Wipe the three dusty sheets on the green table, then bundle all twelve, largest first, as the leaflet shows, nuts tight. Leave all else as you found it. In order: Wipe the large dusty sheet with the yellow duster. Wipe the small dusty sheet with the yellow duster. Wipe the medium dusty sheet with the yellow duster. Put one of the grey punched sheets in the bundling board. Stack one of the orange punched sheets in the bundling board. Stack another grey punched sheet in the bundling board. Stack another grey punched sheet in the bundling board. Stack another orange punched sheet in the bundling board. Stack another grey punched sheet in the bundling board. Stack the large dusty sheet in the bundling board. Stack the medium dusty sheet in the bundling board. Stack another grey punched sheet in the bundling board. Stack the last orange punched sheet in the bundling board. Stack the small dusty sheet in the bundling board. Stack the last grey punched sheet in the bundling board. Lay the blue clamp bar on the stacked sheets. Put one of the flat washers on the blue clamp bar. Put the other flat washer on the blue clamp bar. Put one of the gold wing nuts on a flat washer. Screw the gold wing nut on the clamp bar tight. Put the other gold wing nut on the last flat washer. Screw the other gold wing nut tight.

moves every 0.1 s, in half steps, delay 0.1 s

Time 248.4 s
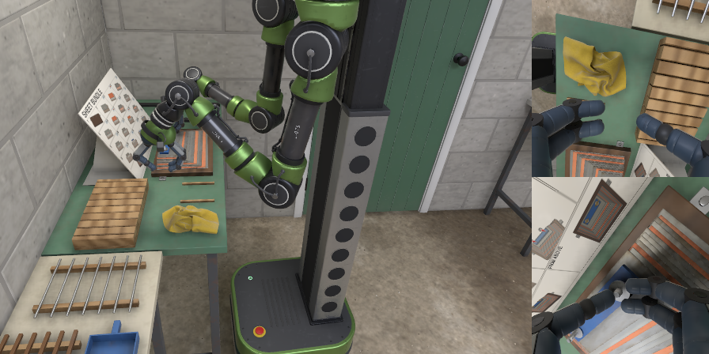C535 R414685589474594479558532575007t500486629i512514630m488507631e510652567 L437655476499600499402499480033t500525629i512476631m488476630e520651460

hold
hold
Rt500502499i500498499m500500501
R502496500t500501500i500499500m500499500
Rt500498500i500502500m500502500
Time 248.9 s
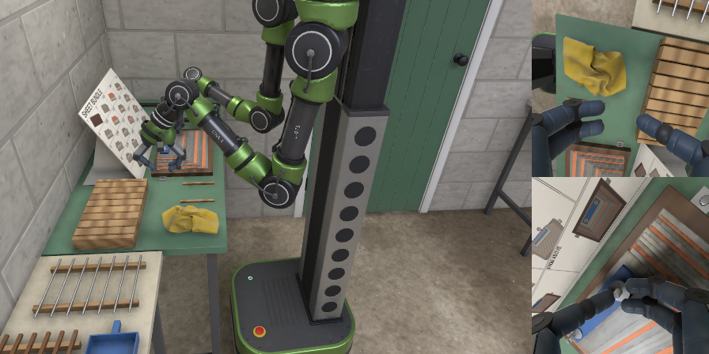C535 R414686589474594479558532575008t500486629i512514630m488508631e510652567 L437655476499600499402499480033t500525629i512476631m488476630e520651460

R502494500t500497499i500503500m500503499
R502482500t500496500i500505500m500505500
R502466500t500492500i500508500m500512500
R502448500t500492500i500509500m500515500
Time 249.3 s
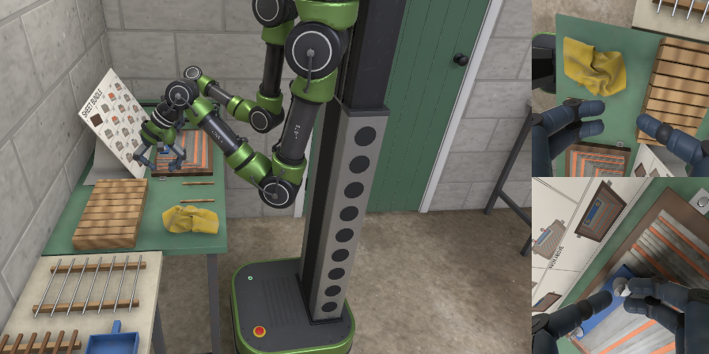C535 R414684589474594479558532575014t500482629i512517630m488511631e510652567 L437655476499600499402499480033t500525629i512476631m488476630e520652460

R502436498i500506500
R502416498t500497500
R502402498
R502404500
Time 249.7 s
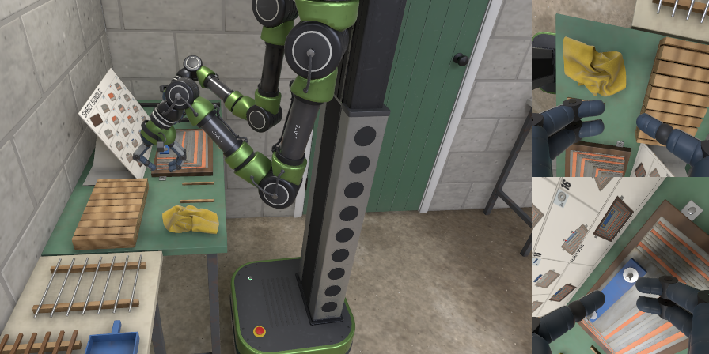C535 R414672589474594479558532575032t500475629i512524630m488524631e508652568 L437655476499600499402499480033t500525629i512476631m488476630e520651460

R502418500
R502448500
hold
hold
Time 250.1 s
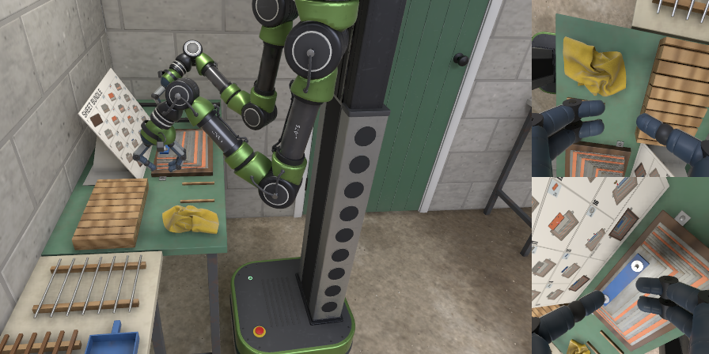C535 R414660589474594479558532575032t500475629i512524630m488525631e504652571 L437655476499600499402499480033t500525629i512476631m488476630e520651460

hold
hold
B500497501
B499487503
B497474506
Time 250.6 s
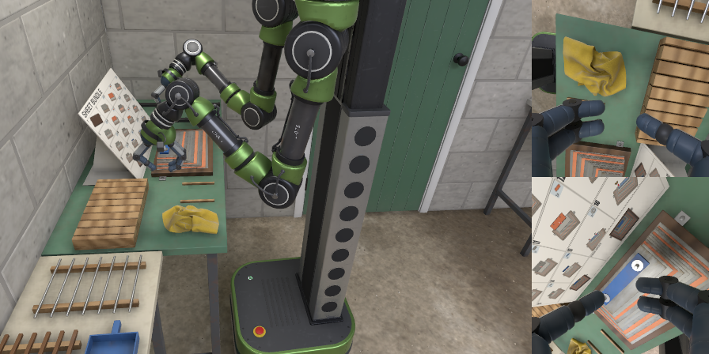C535 R414659589474594479558532575032t500475629i512524630m488525631e503652572 L437655476499600499402499480033t500525629i512476631m488476630e520651460

B496461508
B495451510
B494445512
B494443513
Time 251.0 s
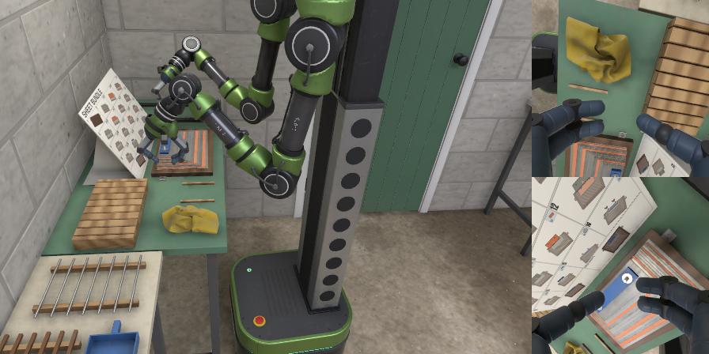C535 R411659601475594479556532576032t500475629i512524630m488525631e501652586 L437655489499600500402499478033t500525629i512476631m488476630e520651475

B495445512
B495451511
B496460509
B497472507
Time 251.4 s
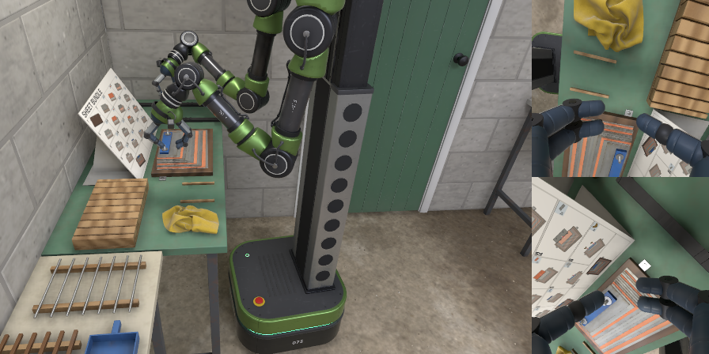C535 R406660621476594477554533578032t500475629i512524630m488525631e496652608 L436654510500600499403499474033t500525629i512476631m488476630e519651497

B498485503
hold
hold
hold
